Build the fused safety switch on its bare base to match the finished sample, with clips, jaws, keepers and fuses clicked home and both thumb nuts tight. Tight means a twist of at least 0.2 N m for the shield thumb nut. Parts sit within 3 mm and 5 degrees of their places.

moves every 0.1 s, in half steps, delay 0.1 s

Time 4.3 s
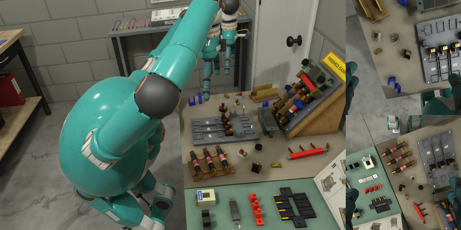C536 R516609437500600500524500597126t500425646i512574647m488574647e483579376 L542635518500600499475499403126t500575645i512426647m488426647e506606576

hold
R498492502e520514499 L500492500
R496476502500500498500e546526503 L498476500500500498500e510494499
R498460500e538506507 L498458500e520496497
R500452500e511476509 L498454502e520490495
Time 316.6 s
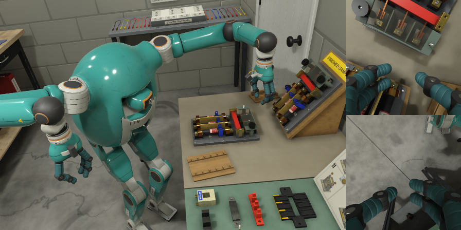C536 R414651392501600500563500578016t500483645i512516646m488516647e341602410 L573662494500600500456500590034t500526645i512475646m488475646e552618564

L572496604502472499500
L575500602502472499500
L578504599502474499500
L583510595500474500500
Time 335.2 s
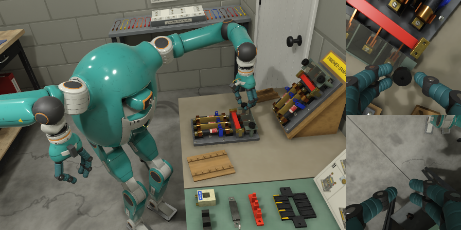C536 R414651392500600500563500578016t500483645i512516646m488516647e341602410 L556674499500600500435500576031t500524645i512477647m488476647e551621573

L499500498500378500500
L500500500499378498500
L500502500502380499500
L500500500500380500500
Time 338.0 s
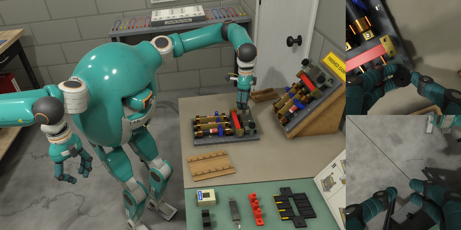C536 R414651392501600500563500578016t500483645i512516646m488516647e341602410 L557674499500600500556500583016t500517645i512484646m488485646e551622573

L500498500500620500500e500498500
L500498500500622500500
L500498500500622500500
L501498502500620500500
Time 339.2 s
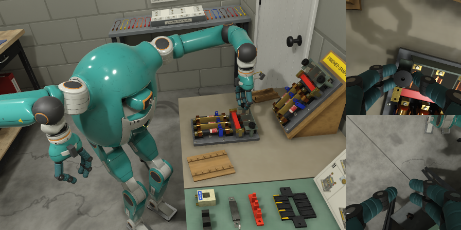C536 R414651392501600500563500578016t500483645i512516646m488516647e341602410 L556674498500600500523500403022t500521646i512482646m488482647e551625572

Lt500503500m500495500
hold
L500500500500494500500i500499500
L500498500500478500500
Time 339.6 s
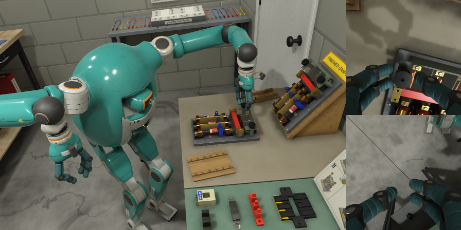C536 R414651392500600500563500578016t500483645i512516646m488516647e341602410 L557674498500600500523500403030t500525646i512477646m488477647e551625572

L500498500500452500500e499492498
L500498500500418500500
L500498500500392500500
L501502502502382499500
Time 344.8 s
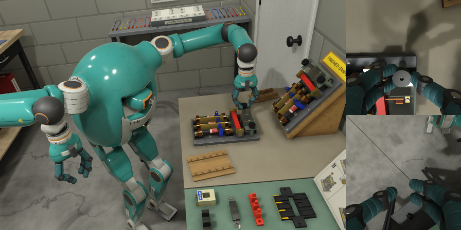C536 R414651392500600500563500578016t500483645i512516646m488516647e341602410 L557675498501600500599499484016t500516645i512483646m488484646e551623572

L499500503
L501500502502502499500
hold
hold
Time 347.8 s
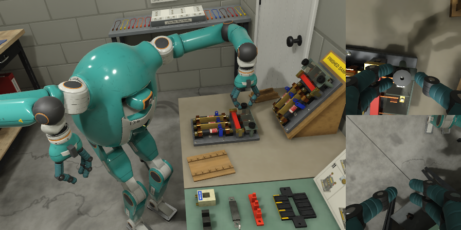C536 R414651392500600500563500578016t500483645i512516646m488516647e341602410 L557674498500600500599500510031t500525645i512477646m488477646e551623572

L499500503500378500500
L498500501500380500500t500496500i500503500m500504500e499492498
L498502501500380500500i500504500m500505500
L498504501500388500500t500496500
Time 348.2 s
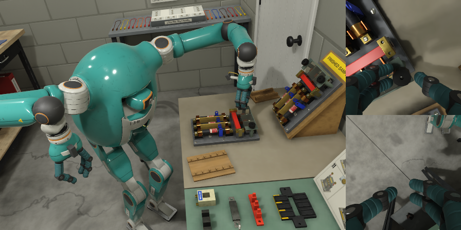C536 R414651392500600500563500578016t500483645i512516646m488516647e341602410 L556674499500600500554500584030t500524645i512477646m488478647e551622573

L500504500500428500500t500496500i500504500m500505500
L500502500500472500500t500496500i500504500m500505500
L500502500500494500500t500496500m500499500
L500502500500506500500t500498499i500501500m500502499
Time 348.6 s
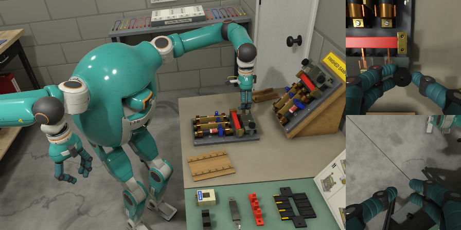C536 R414651392501600500563500578016t500483645i512516646m488516647e341602410 L556674499500600500502500600020t500520646i512482646m488482647e551622573

L500502500500544500500t500493497i500504498m500507497
L502502499500578500500t500487495i500509497m500512496
L502500499500560500500t500488496m500510497
L500500500500524500500t500488496m500510497
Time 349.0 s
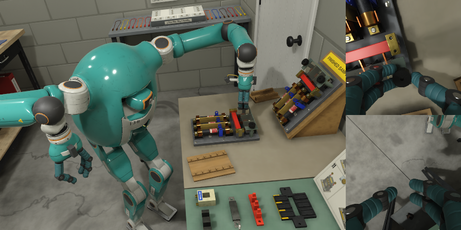C536 R414651392500600500563500578016t500483645i512516646m488516647e341602410 L557675499500600500537500593018t500518645i512482646m488483646e551622573

Li500509497
Lt500488495i500510497
L500500500500508500500t500483493i500513495m500514495
L500500500500548500500t500470483i500524489m500524489e499492498
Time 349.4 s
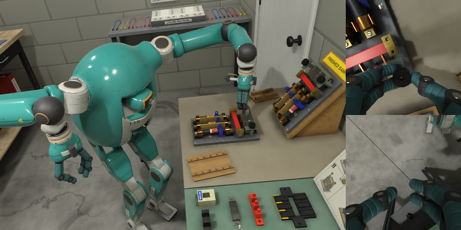C536 R414651392500600500563500578016t500483645i512516646m488516647e341602410 L557675499500600500542500591018t500518645i512483646m488483646e551622573

L502500499500584500500t500459471i500534481m500535481
L502500499500566500500t500458469i500535480m500535480
Li500537479
hold
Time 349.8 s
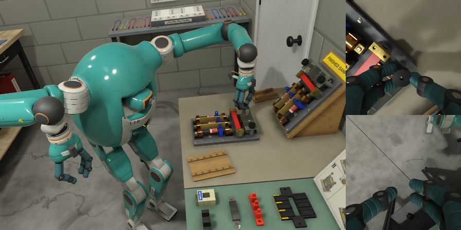C536 R414651392500600500563500578016t500483645i512516646m488516647e341602410 L557675498500600500576500565014t500516644i512483646m488486646e551622573

L498498501502500499500
hold
hold
L500498500500534500500
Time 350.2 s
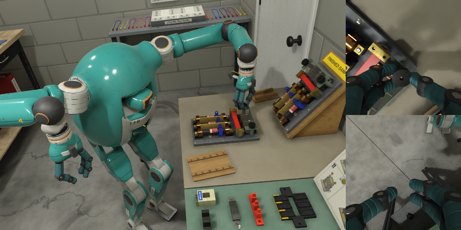C536 R414651392500600500563500578016t500483645i512516646m488516647e341602410 L557675498500600500576500565014t500516644i512483646m488486646e551622573

L500498500500562500500
L501498502500546500500
L501498502
hold
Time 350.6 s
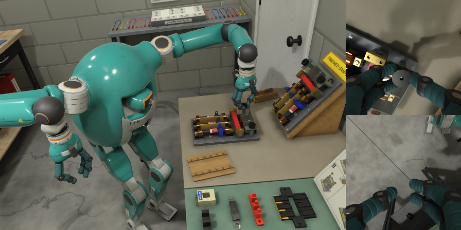C536 R414651392500600500563500578016t500483645i512516646m488516647e341602410 L557675498500600500591500541014t500515644i512483646m488486646e551623573

hold
L501498502502534499500
L502498499502562499500
L503498501500546500500
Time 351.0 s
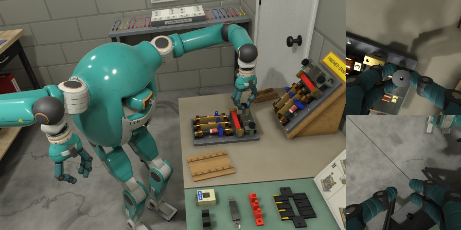C536 R414651392500600500563500578016t500483645i512516646m488516647e341602410 L557675498500600500597500524014t500515644i512483646m488486646e551623572

L501498502499516498500
Lt500460471i500538478
hold
L501498502500504500500
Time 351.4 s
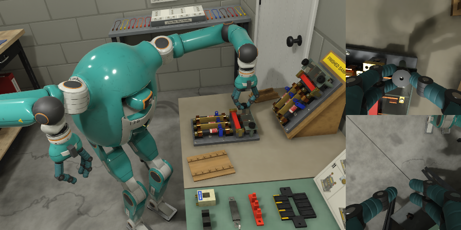C536 R414651392500600500563500578016t500483645i512516646m488516647e341602410 L557675498500600500599500511014t500515644i512483646m488486646e551623572

L503498501500532500500
L503498501500558500500
L503498501501544497500
L503498501501516497500
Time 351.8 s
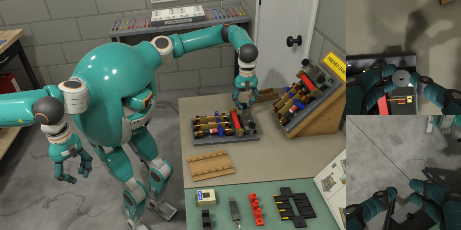C536 R414651392501600500563500578016t500483645i512516646m488516647e341602410 L557675498499600500599501484014t500515644i512483646m488486646e551624572

hold
hold
L503498501500532500500e499492503
L503498501500560500500
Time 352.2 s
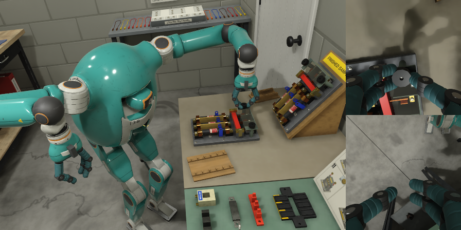C536 R414651392501600500563500578016t500483645i512516646m488516647e341602410 L557675498500600500598500478014t500515644i512483646m488486646e551624572

L503498501499546498500
L503498501499518498500
hold
hold
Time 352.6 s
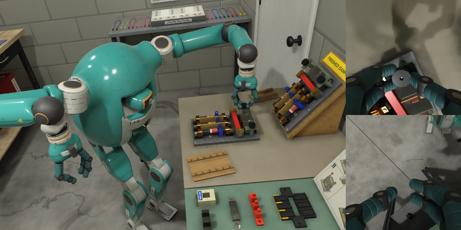C536 R414651392501600500563500578016t500483645i512516646m488516647e341602410 L557675498500600500588500453014t500515644i512483646m488486646e551623572

L503498501499546498500
L503498501500586500500
L503498501500566500500
L503498501499526498500
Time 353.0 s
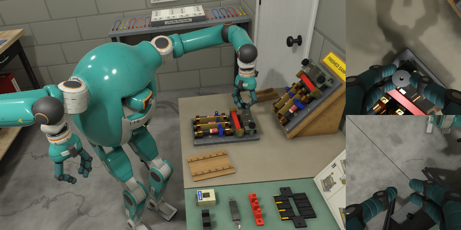C536 R414651392501600500563500578016t500483645i512516646m488516647e341602410 L556675498500600501564501424014t500515644i512483646m488486646e551624572

hold
hold
L503498501500546500500
L503498501500586500500
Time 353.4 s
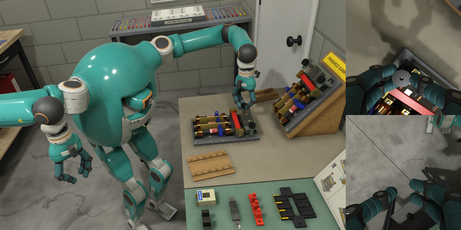C536 R414651392501600500563500578016t500483645i512516646m488516647e341602410 L556675498500600500557500418014t500515644i512483646m488486646e551624572

L503498501500566500500
Lt500460472i500538477m500534481
L504498500499504498500
hold
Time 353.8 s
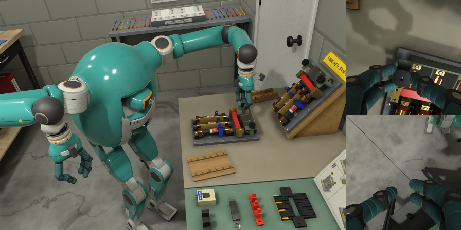C536 R414651392501600500563500578016t500483645i512516646m488516647e341602410 L556675498500600501522501402014t500516644i512483646m488486646e552625571

Lt500468481i500530484m500527487
L504496500t500488495i500511496m500510497
Lt500501500i500499500m500499500
L504496500t500502500i500498500m500498500
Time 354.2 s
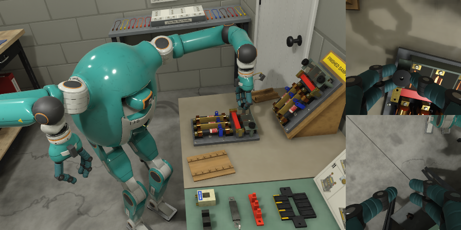C536 R414651392501600500563500578016t500483645i512516646m488516647e341602410 L556675498500600501521501402016t500517644i512482646m488485646e552625571

L504496500497496499500t500502500i500497500m500497500
L503496501498482501500t500502500i500497500m500497500
L501496502500462500500t500502500e499490503
L501498502500428500500t500502499i500499500m500499499
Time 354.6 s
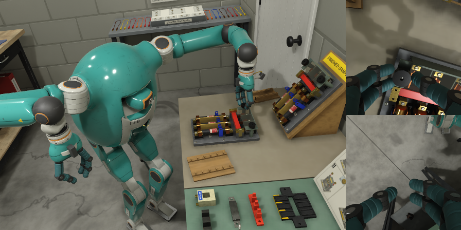C536 R414651392500600500563500578016t500483645i512516646m488516647e341602410 L557674498500600500530500405024t500520644i512479646m488481647e551625572

L500500500500398500500t500501499m500500499
L500500500500384500500t500499500
L501500502502380499500t500499500m500499500
L501500502502378499500t500501501i500499500m500497501e499490503
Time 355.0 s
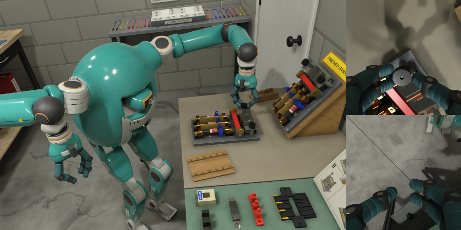C536 R414651392500600500563500578016t500483645i512516646m488516647e341602410 L557674498500600500587500450025t500521644i512478646m488480646e551624572

L501500502499378498500t500503501
L500498500499380498500
L498500501500380500500t500503501m500498500
L498502501500380500500
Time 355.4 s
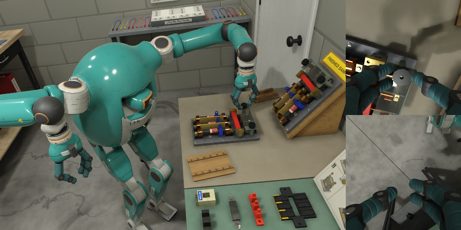C536 R414651392500600500563500578016t500483645i512516646m488516647e341602410 L557674498501600500596499526028t500523645i512477646m488478647e551622573

L499502503500380500500t500497500i500503500m500504500e498490501
L498502501500380500500t500496500i500504500
L498500501500386500500t500496500m500505500
L498504501500428500500t500496500i500504500m500505500
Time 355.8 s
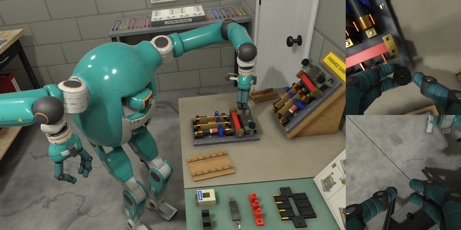C536 R414650392501600500563500578016t500483645i512516646m488516647e341602410 L557674499500600500540500592025t500522645i512479646m488480647e551621573

L500502500500472500500t500496500i500504500m500505500
L500502500500494500500t500496500i500504500m500501500
L500502500500506500500t500499500i500499500m500501500
L500502500500544500500t500495498i500503499m500505498
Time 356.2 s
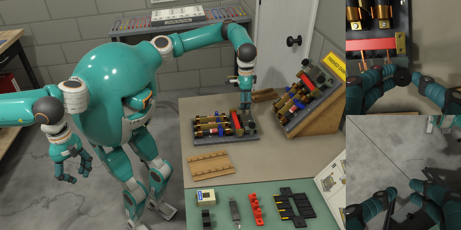C536 R414651392500600500563500578016t500483645i512516646m488516647e341602410 L556674499500600500509500600019t500519646i512483647m488483647e551621573

L502502499500578500500t500489495i500508497m500510496
L500502500500560500500t500488495i500510497m500510496
L500500500500524500500t500491497i500507498m500508498
hold
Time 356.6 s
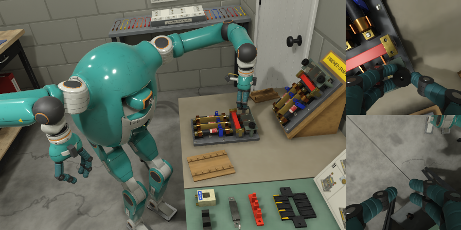C536 R414651392500600500563500578016t500483645i512516646m488516647e341602410 L557675499500600500546500589017t500517645i512484646m488484646e551622573

Lt500491497
L500500500500508500500t500487494i500510496m500511496
L502500499500548500500t500475488i500519492m500520492
L502500499500584500500t500465478i500528486m500529485
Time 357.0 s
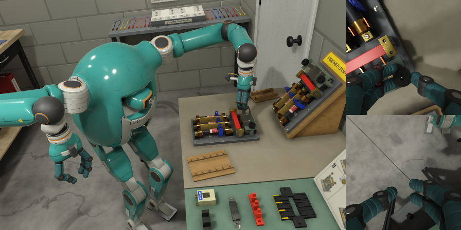C536 R414651392500600500563500578016t500483645i512516646m488516647e341602410 L557675499500600500552500585016t500517645i512484646m488484646e551622573

L502500499500566500500t500464477i500528486m500529485
Lt500464476i500530485m500530484
Lt500462474i500532483m500532483
Lt500459470i500535480m500535480
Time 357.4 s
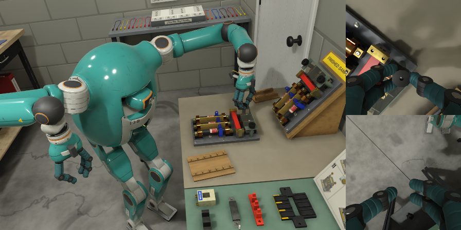C536 R414651392500600500563500578016t500483645i512516646m488516647e341602410 L557675498500600500580500560014t500516644i512484646m488485646e551623573

L500500500502508499500e500492500
L500500500502550499500
L502500499500586500500
L502500499500566500500
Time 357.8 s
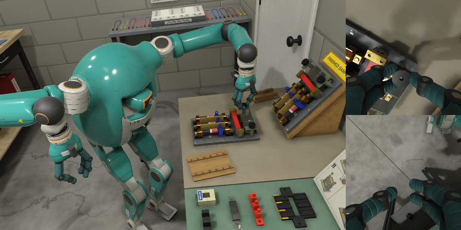C536 R414651392500600500563500578016t500483645i512516646m488516647e341602410 L557675498500600500592500540014t500515644i512484646m488485646e551622573

hold
hold
hold
L500498500500550500500
